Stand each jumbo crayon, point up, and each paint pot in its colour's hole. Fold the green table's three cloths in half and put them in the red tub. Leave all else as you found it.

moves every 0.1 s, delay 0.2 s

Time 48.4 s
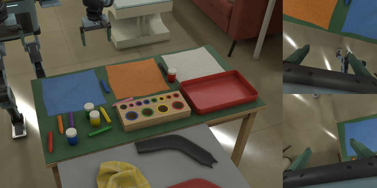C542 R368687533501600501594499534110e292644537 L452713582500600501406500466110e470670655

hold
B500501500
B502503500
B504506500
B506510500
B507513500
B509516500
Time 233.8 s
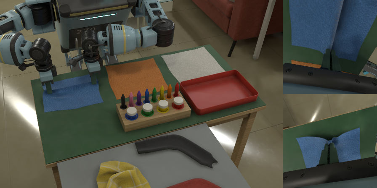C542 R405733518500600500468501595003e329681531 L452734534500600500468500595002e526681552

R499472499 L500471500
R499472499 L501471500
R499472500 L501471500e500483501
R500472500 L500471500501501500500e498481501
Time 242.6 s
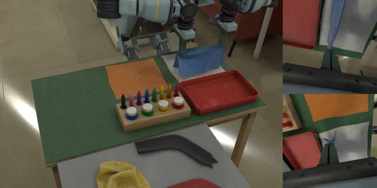C542 R549705550500600500468500595003e472645543 L596705566500600500468500595002e653667614

hold
hold
hold
hold
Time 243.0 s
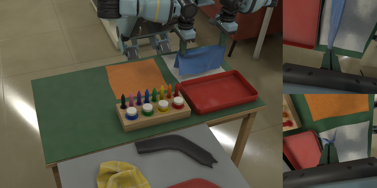C542 R549705550500600500468500595003e472645542 L596705566500600500469500595002e653667614

hold
R500500500
hold
hold
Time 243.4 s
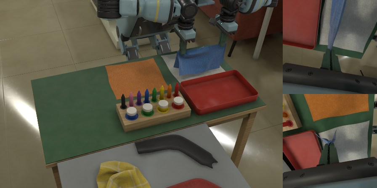C542 R549705550500600500468500595003e472645542 L596705566500600500469500595002e653667614

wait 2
R500501500 L500501500
R501505499 L502505500500499500500
R503510498 L503511500
R506515496500499501500 L505516498500499500500
R507517494 L506517495500499500500
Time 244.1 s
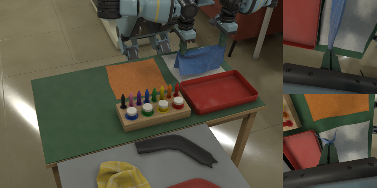C542 R549706550500600500468500595003e473646542 L596706566500600500468500595002e653668614

R508514490500499500500 L508514490
R508510485 L508510485500499500500
R507506481 L507506482
R507503480 L507503481
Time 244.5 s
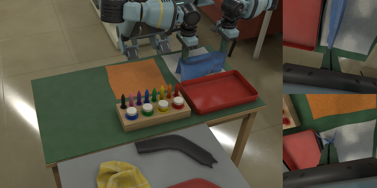C542 R552712547499600500467500594003e476649541 L599713564500600500467500594002e654671615

R508502480 L507502481
R508503481 L508503481e495497494
R507504480 L508504480
R507505480 L507505480
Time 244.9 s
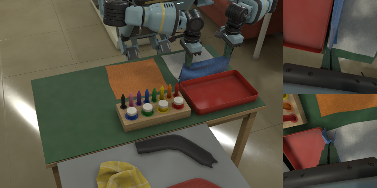C542 R555714539500600500467500594003e479652541 L602715556500600500466500594002e652673612

R507506481 L507507481
R507507482 L507507482
R507507481 L507507482
R507508481 L507508482
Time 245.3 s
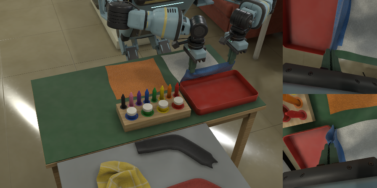C542 R558716530500600500467500594003e483655540 L605717547500600500466500594002e649673608

R506508481 L507508482
R507508482 L507508482
R507508482 L506508482500500500500
R507509482 L507509482
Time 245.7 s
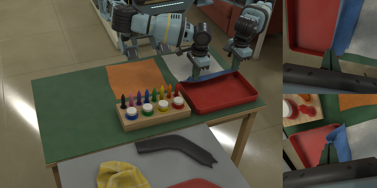C542 R561720522500600500467500594003e487659540 L608720539500600500466500594002e646674605

R506511483 L506511483
R506513484 L506513484
R505513485 L505514485
R505514486 L505515486
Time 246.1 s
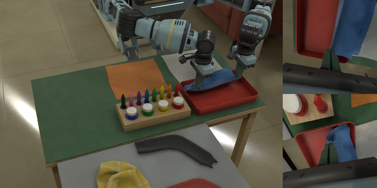C542 R564724514500600500467500594003e493663541 L611724531500600501466499594002e642676601

R505515486 L505515487
R506515486 L505515487
R505513487 L505513488
R504511490 L504510489
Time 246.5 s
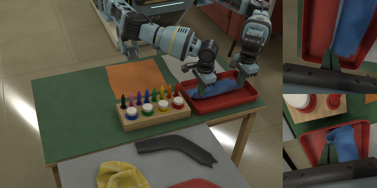C542 R567730508500600500467500594003e498668542 L613731525500600500466500594002e638679597

R503508492 L503508492
R502506494 L502506495
L501503497
hold
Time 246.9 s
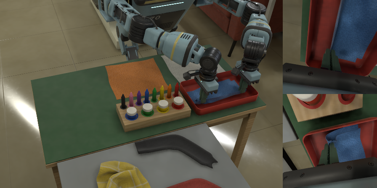C542 R568735503500600500467500594003e504672544 L615735520500600500466500594002e634682594

hold
hold
R500500500500499500500
R500500499
R500499497 L500500498
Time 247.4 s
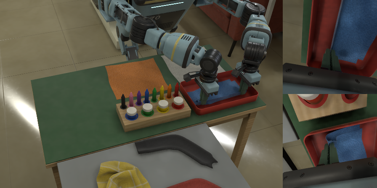C542 R569736502500600500467500594003e505673545 L615736519500600500466500594002e633682594

R501499496 L500499497
R501499495 L500499497
R501499495 L500499497
R501499495 L500499497
